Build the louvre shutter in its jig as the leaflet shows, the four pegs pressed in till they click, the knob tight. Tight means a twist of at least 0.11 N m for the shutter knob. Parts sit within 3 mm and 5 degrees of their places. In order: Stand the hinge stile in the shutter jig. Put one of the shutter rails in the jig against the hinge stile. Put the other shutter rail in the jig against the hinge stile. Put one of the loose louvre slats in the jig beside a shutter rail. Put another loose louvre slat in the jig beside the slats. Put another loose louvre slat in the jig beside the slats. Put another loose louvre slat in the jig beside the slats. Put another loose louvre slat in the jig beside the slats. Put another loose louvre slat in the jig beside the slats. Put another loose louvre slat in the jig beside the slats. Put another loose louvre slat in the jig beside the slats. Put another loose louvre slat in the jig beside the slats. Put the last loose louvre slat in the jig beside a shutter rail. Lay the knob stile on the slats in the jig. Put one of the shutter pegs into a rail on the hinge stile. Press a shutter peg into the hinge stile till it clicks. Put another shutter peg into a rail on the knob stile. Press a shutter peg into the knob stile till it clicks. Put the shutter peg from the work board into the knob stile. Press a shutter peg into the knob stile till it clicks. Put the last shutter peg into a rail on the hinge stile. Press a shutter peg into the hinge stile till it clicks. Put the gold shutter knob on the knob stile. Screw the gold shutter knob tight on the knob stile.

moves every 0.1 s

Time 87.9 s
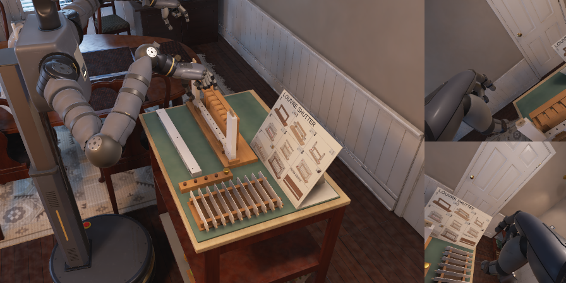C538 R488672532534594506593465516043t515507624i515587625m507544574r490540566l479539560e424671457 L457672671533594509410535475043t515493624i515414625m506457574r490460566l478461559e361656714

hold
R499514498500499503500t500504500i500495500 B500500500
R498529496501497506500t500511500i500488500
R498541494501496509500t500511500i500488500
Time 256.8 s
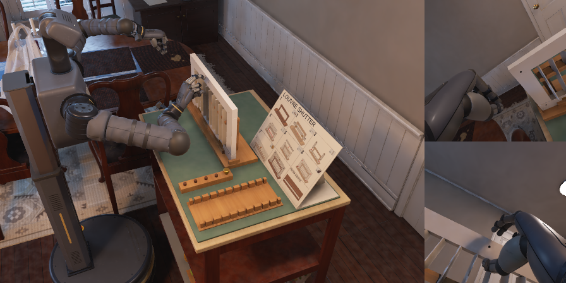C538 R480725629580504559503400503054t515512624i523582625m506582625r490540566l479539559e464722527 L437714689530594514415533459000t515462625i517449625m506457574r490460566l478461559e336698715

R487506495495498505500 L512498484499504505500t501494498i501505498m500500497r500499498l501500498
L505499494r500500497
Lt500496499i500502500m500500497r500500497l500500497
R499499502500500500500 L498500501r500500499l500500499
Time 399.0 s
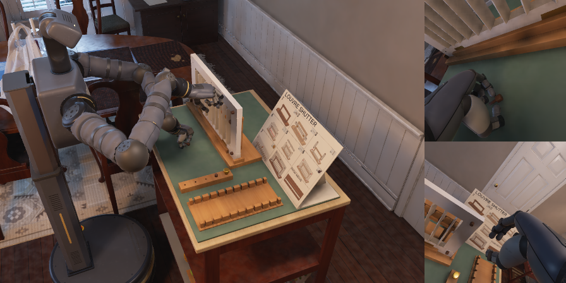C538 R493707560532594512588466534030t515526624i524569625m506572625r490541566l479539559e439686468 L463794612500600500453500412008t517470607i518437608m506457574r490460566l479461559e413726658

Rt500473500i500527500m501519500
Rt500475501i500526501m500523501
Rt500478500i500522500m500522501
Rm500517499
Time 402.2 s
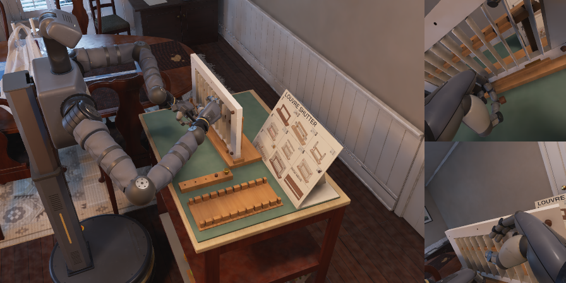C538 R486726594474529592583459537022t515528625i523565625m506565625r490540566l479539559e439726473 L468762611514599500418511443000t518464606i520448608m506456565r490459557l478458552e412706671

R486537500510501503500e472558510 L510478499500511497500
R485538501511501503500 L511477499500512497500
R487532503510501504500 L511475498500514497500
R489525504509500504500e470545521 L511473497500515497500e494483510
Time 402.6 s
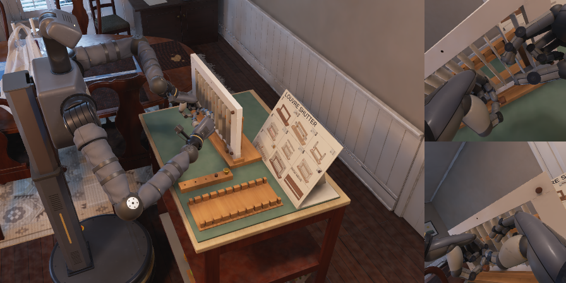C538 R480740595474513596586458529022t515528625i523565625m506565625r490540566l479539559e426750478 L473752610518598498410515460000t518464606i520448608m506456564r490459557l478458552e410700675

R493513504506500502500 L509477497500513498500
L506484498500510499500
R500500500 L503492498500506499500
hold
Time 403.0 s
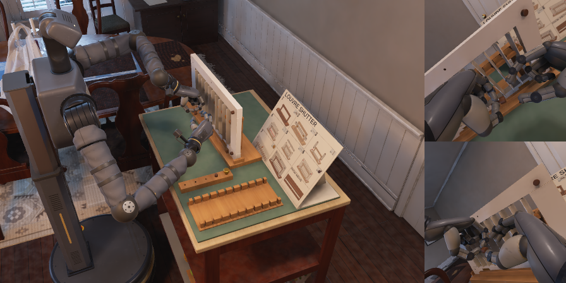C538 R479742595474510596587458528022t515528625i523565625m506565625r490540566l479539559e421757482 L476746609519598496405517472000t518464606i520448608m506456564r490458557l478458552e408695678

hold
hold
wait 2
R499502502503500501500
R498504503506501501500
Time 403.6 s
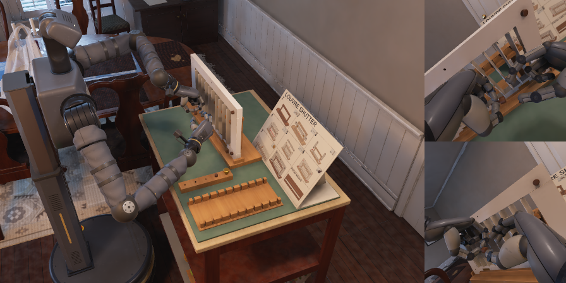C538 R479743596474508596587458527022t515528625i523565625m506565625r490540566l479539559e420759483 L476746609519598496406517472000t518464606i520448608m506456564r490458557l478458552e408695678

R497505504508502502500e480525521
R498504504508503502500e479525523
R497505504508502502500e480523523
R497505504508502502500e480520524
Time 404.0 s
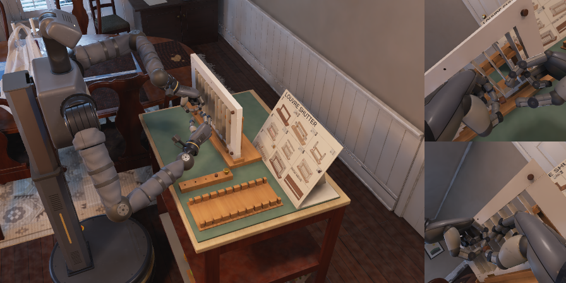C538 R478744597477496597589458519022t515528625i523565625m506565625r490540566l479539559e412769492 L476746609519598496406517472000t518464606i520448608m506456564r490458557l478458552e408696678

R498505504508502502500e480518525
R498505504507502502500e482516524
R497502507505501501500e489511519
R497500509e495506513
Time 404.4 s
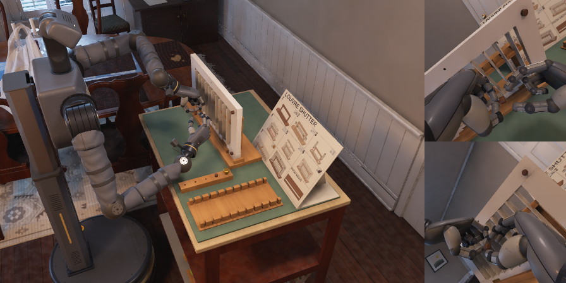C538 R477746599479486597590459513022t515528625i523565625m506565625r490540566l479539559e404775502 L476746609519598496406517472000t518464606i520448608m506456564r490458557l478458552e408695678

R498499509e499504510
R499499508e499503508
R499498506e500502505
R499499504
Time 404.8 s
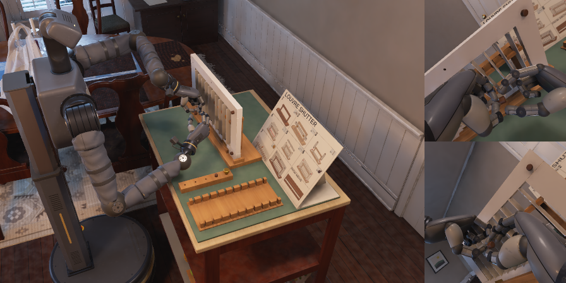C538 R476745603479485597590459513022t515528625i523565625m506565625r490540566l479539559e404777505 L476746609519598496406517472000t518464606i520448608m506456564r490458557l478458552e408695678

hold
R500500501
hold
hold
Rt500505500i500496500m500496500 Lt500495498i500505498r500499500
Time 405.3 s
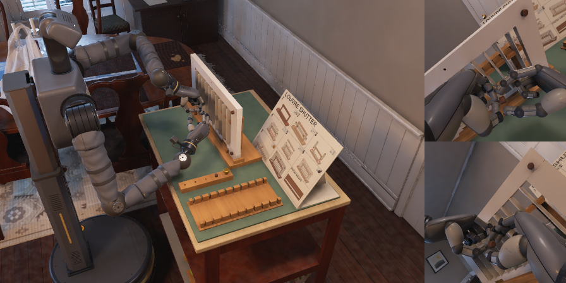C538 R476745603479485597590459513022t515528625i523565625m506565625r490540566l479539559e404777506 L476746609519598496406517472000t518464606i520448608m506456564r490458557l478458552e408695678

R500499500t500506500m500495500 Lt501493497i501506497r500499499
R499499500t500506500i500495500m500495500 Li501507496m500499499l500500499
Rt500506500i500495500m500495500 Lt501492496r500499499
Ri500495500m500496500
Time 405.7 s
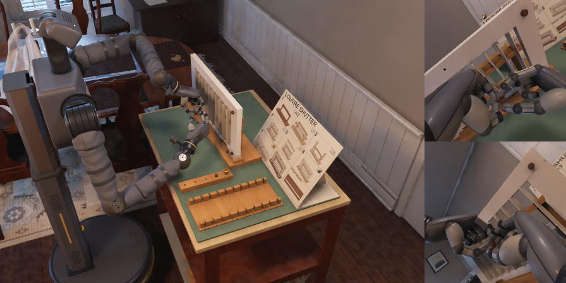C538 R476745604479485597590459513009t515535625i523559625m506559626r490540566l479539559e404777506 L476746609519598496406517472000t518464607i519448608m506455564r490457556l478458551e408695678

Rt500504499i500499500m500498499 Lm500500499
Rt500507497i500499499m500497498r500500498l500500498
Rt500508497i500499499r500500497
Rm500496498l501500497
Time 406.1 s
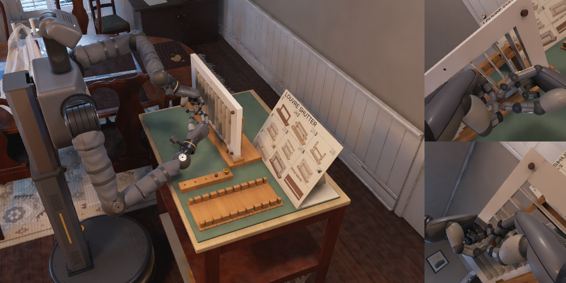C538 R476745604479485597590459513006t515537624i524558625m506559625r490540564l479539558e404777506 L476746609519598496406517472000t518464607i519448608m507455563r490457556l478458551e408695678

Rt500507498i499498499r500500497
Rt500508498i499497499m500494498r500500497l501501498
Rl500500498
Ri500498500m499495498r500500497l500500498
hold
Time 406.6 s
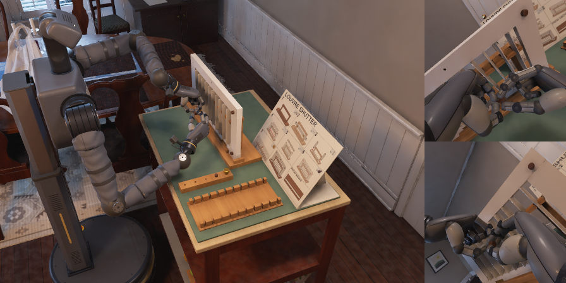C538 R476745604479485597590459513006t515537624i523557625m507559625r490540560l479540555e404777506 L476746609519598496406517472000t518464607i519448608m507455563r490457556l478458551e408695678

Rr500501497l500501498
Lt500494497i501506497
Lt500498499i500502499
Rr500501498l500501498 Lt500501500i500499500
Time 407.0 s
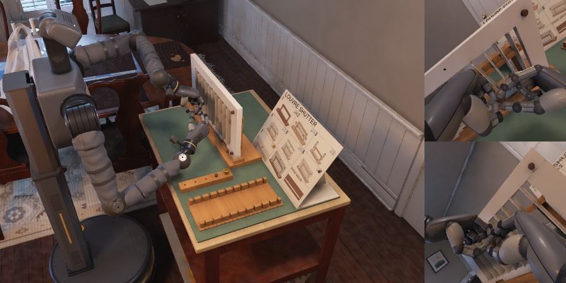C538 R476745604479485597590459513006t515537624i523557625m506559625r490541558l478541552e404777506 L476746609519598496406517472000t518464607i519448608m507455563r490457556l478458551e408695678

Lt500502500i500498500
Lt500504501i500496500
Rr500502499 Lt500505501i499494500m500500501
Lt499509500i498487500m500501505r500502504l500500503
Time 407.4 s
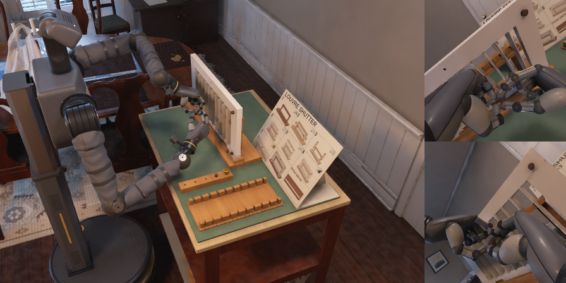C538 R476745603479485597590459513005t516537624i523557625m506559625r490542556l478541551e404777506 L476746609519598496406517472005t518468607i518442608m507455563r490457556l478458551e408695678

Lt500506499m500502507r500501504l500501504
Lt500503499m500502508r500503504l501503504
Lm500500506r500501505l501502504
Li500500499r500501505l500500503
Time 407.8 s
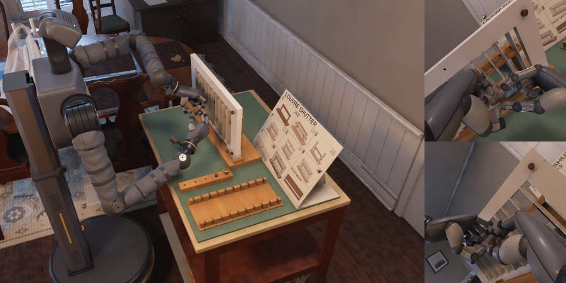C538 R476745603479485597590459513005t516537624i523557625m506559625r490543556l478541551e404777505 L476746609519598496406517472013t517473606i517433608m507457572r490460563l478461557e408695678

Lm500499502r500499503l500499503
L500499501r500500502l501500502
L499496502l501500501
L497491504m500500501r500500501l501501501
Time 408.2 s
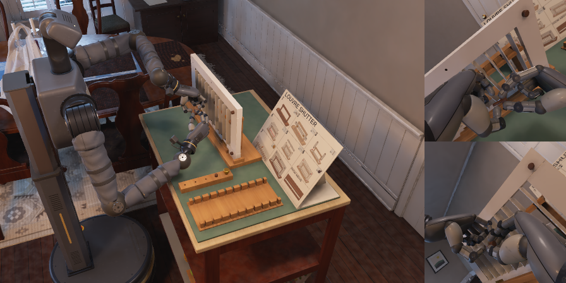C538 R476745603479485597590459513005t516537624i523557625m506559625r490543556l478541551e404777505 L475745610519598496406517472013t517473606i517433607m507456574r490460565l479460559e408695678

L496488506
L496488506
L498492504
hold
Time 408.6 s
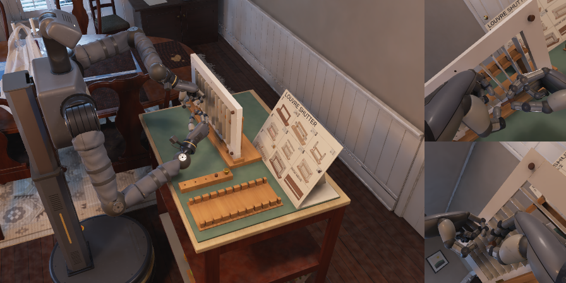C538 R476745604479485597590459513005t516537624i523557625m506559625r490543556l478541551e404777506 L474741612519598496406517472013t517473606i517433607m507456574r490460566l479461560e406693680

hold
hold
L497492503
L496486507
L497489506
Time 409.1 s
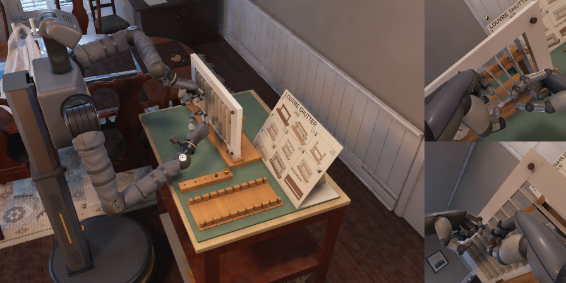C538 R476745603479485597590459513005t516537624i523557625m506559625r490543556l478541551e404777506 L474738613519598496406517472013t517473606i517433607m507456574r490460566l479461560e405692682

Rt499506498i499497499
hold
hold
hold
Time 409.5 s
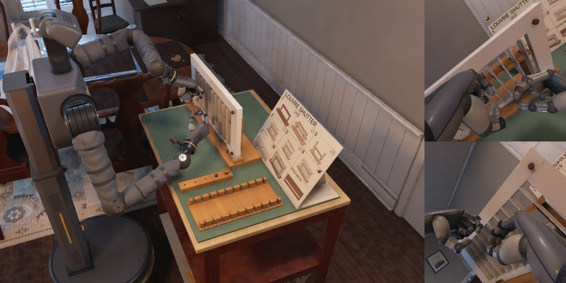C538 R476745603479485597590459513006t515537624i523557625m506558625r490543556l478541551e404777506 L473737614519598496406517472013t517473606i517433607m507456574r490460566l479461560e404691682

hold
Re505496494
Re509493488
Re510492487
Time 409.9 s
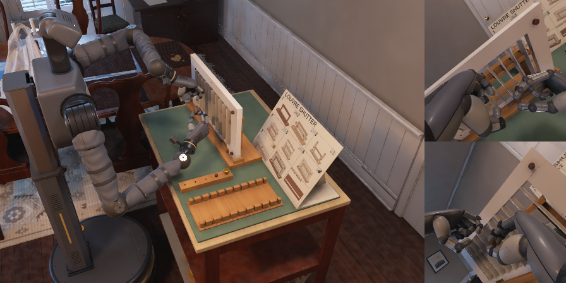C538 R476745604479485597590459513006t515537624i523557625m506558625r490543556l478541551e406775503 L473737614519598496406517472013t517473606i517433607m507456574r490460566l479461560e404691682

Re510493488
Re509493490
L499499500
hold
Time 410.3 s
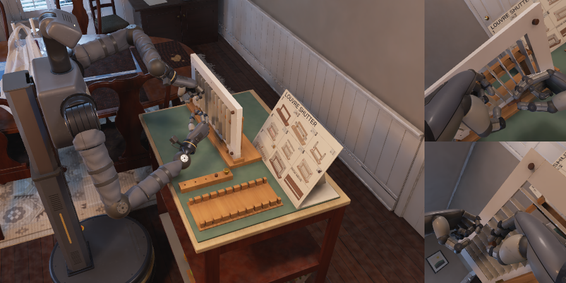C538 R476745603479485597590459513006t515537624i523557625m506558625r490543556l478541551e409773499 L473737614519598496406517472013t517473606i517433607m507456574r490460566l479461560e404691682

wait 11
Li500500501
Lt501503505i499495507
Lt500514515i497483516
Lt502527517i498469515
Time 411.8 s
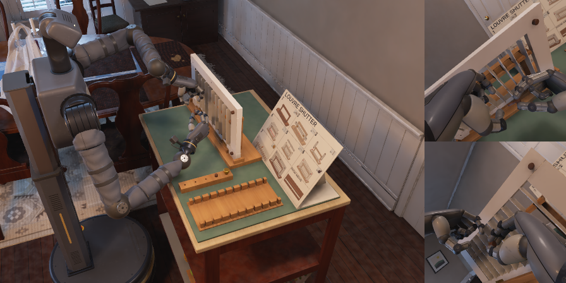C538 R476745604479485597590459513006t515537624i523557625m506558625r490543556l478541551e409773499 L473737614519598496406517472027t518481617i515421621m507456574r490460566l479461560e404691682

Lt497534511i499471508
Lt498526503
Lt497513499i501491499
Lt499504499
hold
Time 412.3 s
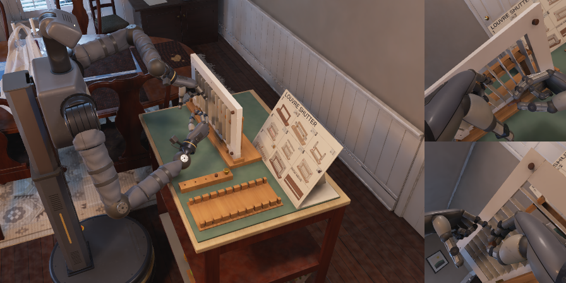C538 R476745604479485597590459513006t515537624i523557625m506558625r490543556l478541551e409773499 L473737614519598496406517472071t516511623i515395624m507456574r490460566l479461560e404691682

hold
R501499500497497498500 L506488506503501497500t500495501i500505501e497490502
R501499500494493495500e517491492 L512475512505503494500t500489501i500512502e494484505
R501500499492489493500e521488493 L514464520506505492500t500488501i500514501e488482511
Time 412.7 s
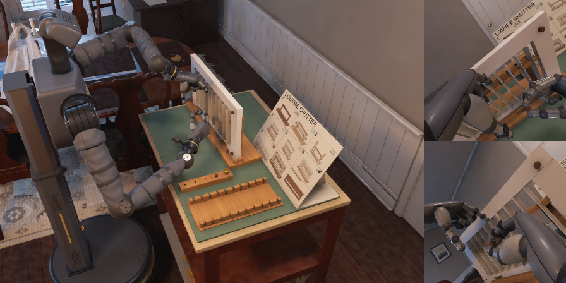C538 R476745603472492596587456522006t515537624i523557625m506558625r490543556l478541551e413771497 L477730617525597500406524476059t516504625i515403625m507456574r490460566l479461560e403687683

R500502498490487492500e522487493 L512459527506506492500t500488500i500514500e482482517
R499504498489487492500 L507459534505506493500t499488500i499512500e476484522
R497505498488487493500 L501462538504505495500t499488500i499513500e472486524
R496506497488488493500 L495467542502503498500t500487500i500513500
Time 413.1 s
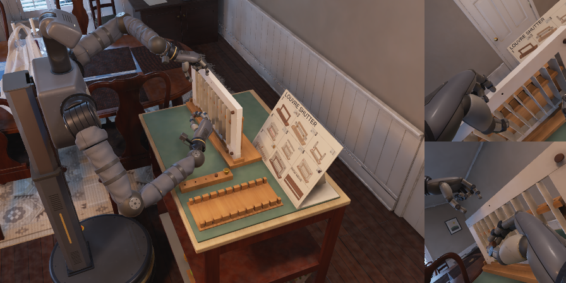C538 R475748602454511588575452545006t515537624i523557625m506558625r490543556l478541551e423764494 L479712633533594505407534485037t515489625i515420625m507456574r490460566l479461560e393680691

R494508496487488493500 L491472545501502502500t500489500i500512500
R492509497487488492500 L488479548499499506500t500491500i500505500
R490509497487489492500 L486485550498496508500t500497500
R488509497487491491500 L487493550497493511500t501498499i501505499m500500499e476495513
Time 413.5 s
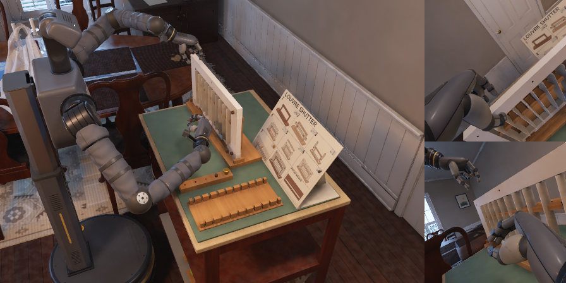C538 R470753600443533575560454566006t515537624i523557625m506558625r490543556l478541551e432755490 L473705654524597504405525482023t515480625i515427625m507456574r490460566l479461560e380679701

R486508498487492490500 L490499547496491514500t500499500i500503500m499500500
R484507499487493489500 L496505541496488514500t500498500i500503500
R483505500487495488500 L502509534497487513500t500493499i500506499m500500498r500500498l500500498
R482502502488498486500 L506513525499489510500t500499500i500501500m500500501r500500501l500499500
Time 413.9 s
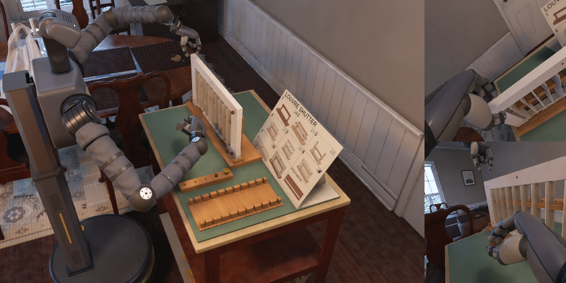C538 R463756600445556562546459579006t515537624i523557625m506558625r490543556l478541551e436747485 L471707671504600500407504465016t515476624i515433625m506456573r490460565l479461559e377678702

R482499503489501484500 L508513515500492507500t500495499i500505499m500500499r500500499l500500499
R483497504491503484500 L505509507501495503500t500501501i500497501m500500501r500500501l500500501
R484495505493505484500t499508497 Lm500500501
R485493506495507483500t499507498 L500500500500500500500
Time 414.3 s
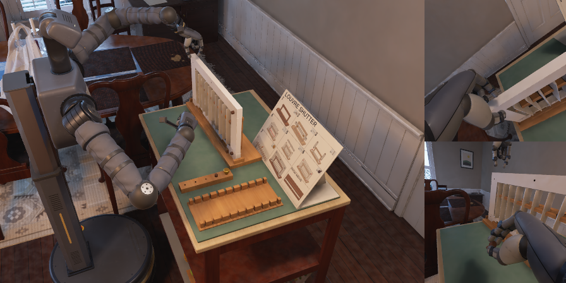C538 R457756601465575556541459581005t515537624i523557625m506558625r490543556l478541551e439738480 L473710673500600501409500459018t515476625i516431626m506457574r490460566l479461559e380678701

R487492507498508483500 Lt500501500
R489491507500509484500
R490491507501509484500e491516502
R492490508503510484500
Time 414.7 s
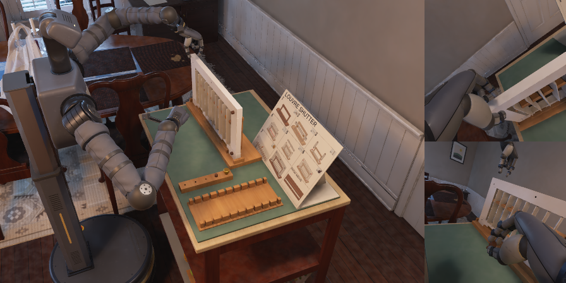C538 R453752604491580559540448576006t515537624i523557625m506558625r490543556l478541551e438738479 L473711673500600500409500459018t515477624i516430626m506457574r490460566l479461559e380678701

R495490508505510484500
R497489508506509484500
R498490509507509484500
R500490509508508485500t500508497i500497498
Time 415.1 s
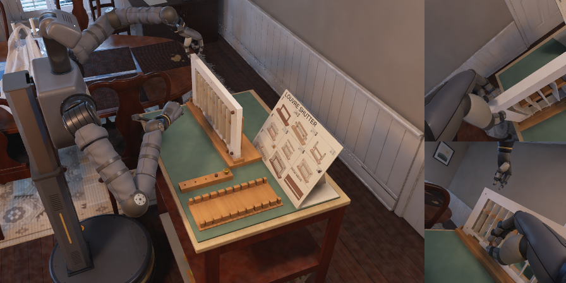C538 R453747608517573566536433565005t515537624i523556625m506558625r490543556l478541551e430752484 L473710673500600500409500459018t515477624i516430626m506457574r490460566l479461559e380678701

R501489509509507485500t500510497i500496498m500495498
R503488510510506484500t500508497i500497499
R505489510509505485500i499498499
R507491510506504488500t499506498
